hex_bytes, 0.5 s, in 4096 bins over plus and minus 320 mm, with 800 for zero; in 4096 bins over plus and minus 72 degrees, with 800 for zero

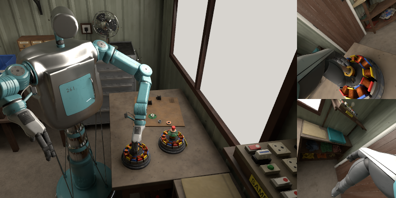R -344 523 513, 0 100 0, 79 0 -62, 96, tips 15 -12 123, 21 106 124, 4 106 125. L -50 879 863, 0 100 1, 8 -1 100, 38, tips 16 -21 124, 23 -74 126, 7 -73 126. Base. Camera 960, 1 54 84, 100 -2 0

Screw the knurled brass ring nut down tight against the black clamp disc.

8008008008008008000008008008008008008008008008008027FB7FE8008042769BA7FA800800800800800800800800800800800
